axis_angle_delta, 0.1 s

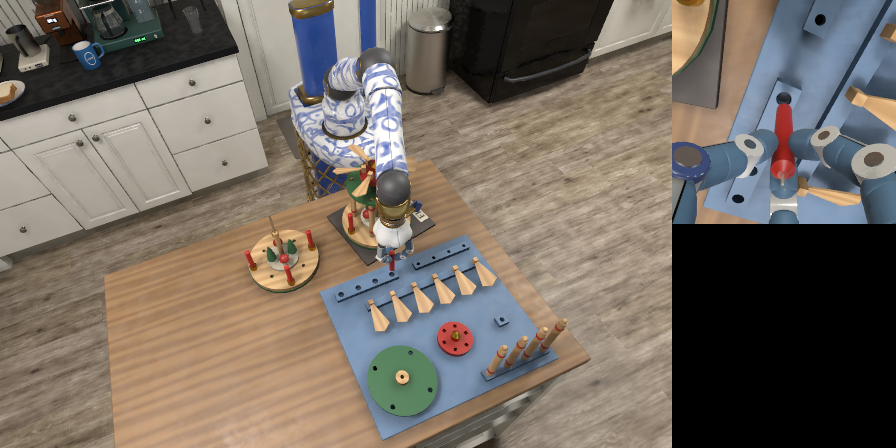R 633 -104 119, 1 1 -100, 99 -12 0, 8, tips 0 -13 146, 11 6 146, -10 6 146. Base. Camera 1164 -388 1033, -59 17 -79, 37 92 -8

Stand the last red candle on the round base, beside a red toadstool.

position: -0.3 -0.3 4.9; rotation: 0.03 0.03 -1.00 4.0; gripper: 0.0; thumb: 0.0 0.9 -0.4; index: -1.2 -0.6 -0.7; middle: 1.2 -0.6 -0.7
base: 0.0 0.0 0.0
